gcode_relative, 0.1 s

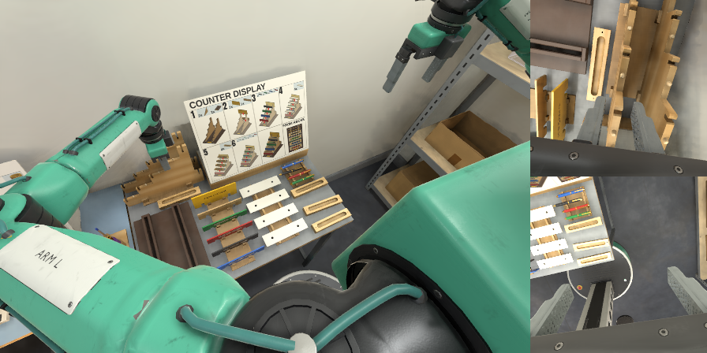R 438 -245 1254, 0 0 -100, 0 -100 0, 110. L 656 359 951, -1 1 -100, 100 6 -1, 31. Base. Camera 120 272 1580, 49 -25 -83, -39 -92 5

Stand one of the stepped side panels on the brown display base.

T2 G91 G1 X-0.4 Y0.2 Z-1.5 A0.0 B-0.2 C0.0 S30.5
